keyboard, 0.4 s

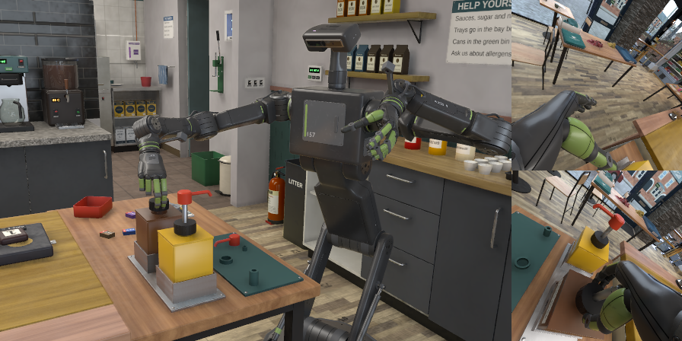R -271 423 1314, 0 100 -1, 32 -1 -95, 51, tips 15 13 124, 23 79 126, 6 79 125, -10 40 66, -21 39 59. L 253 200 1148, -86 45 -25, -37 -21 91, 96, tips 15 12 123, 21 -106 124, 4 -106 125, -13 -107 122, -28 -104 102. Base. Camera 613, 1 24 97, 100 -2 0

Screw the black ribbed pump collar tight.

R> e36 l1 x18 thumb 2 23 -6 index 0 -13 -3 middle -1 -12 -4 ring 0 0 -5 little 1 0 -3 L> w1
